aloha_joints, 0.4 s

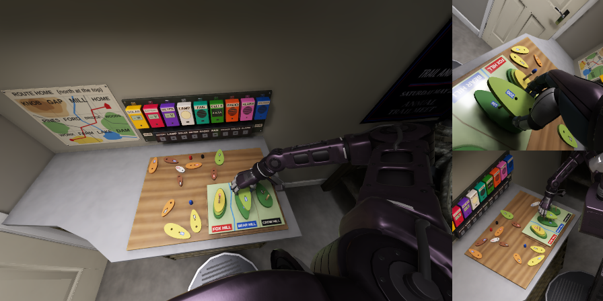R joints 84 65 -123 117 100 -26 -48, 354 -168 117, 0 0 -100, 15 99 0, 45, tips 12 9 104, 18 67 105, 3 67 105, -11 66 102, -24 63 92. Torso joints 786. Base. Head -17 50. Camera 124 -26 683, 62 -19 -77, -29 -96 0
[1.462, 1.141, -2.147, 2.034, 1.739, -0.462, -0.837, 0.56, 0.012, 0.009, 0.104, 0.018, 0.067, 0.105, 0.003, 0.067, 0.105, -0.011, 0.066, 0.102, -0.024, 0.063, 0.092, 0.786, 0.000, 0.000, 0.000, -0.297, 0.871]

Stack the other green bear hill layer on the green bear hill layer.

[1.425, 1.123, -2.153, 2.013, 1.712, -0.424, -0.839, 0.38, 0.013, 0.028, 0.101, 0.017, 0.056, 0.104, 0.003, 0.061, 0.104, -0.011, 0.063, 0.102, -0.024, 0.063, 0.092, 0.786, 0.000, 0.000, 0.000, -0.296, 0.871]
